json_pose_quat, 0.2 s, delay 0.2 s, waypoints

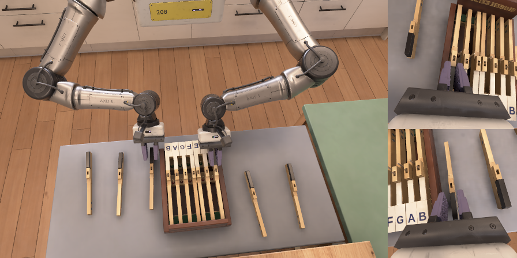R 518 -146 45, 73 -4 -68, -6 -100 -1, 23. L 568 57 67, 73 -1 -68, -1 -100 0, 12. Camera 867 -72 871, -46 8 -88, 12 99 3
{"right": {"position": [0.518, -0.146, 0.045], "rotation": [0.010, 0.916, -0.030, 0.399], "gripper": 0.023}, "left": {"position": [0.568, 0.057, 0.067], "rotation": [0.004, 0.916, -0.005, 0.401], "gripper": 0.012}}

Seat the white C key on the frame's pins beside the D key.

{"right": {"position": [0.519, -0.146, 0.041]}, "left": {"position": [0.568, 0.057, 0.063], "rotation": [0.003, 0.916, -0.004, 0.402], "gripper": 0.000}}
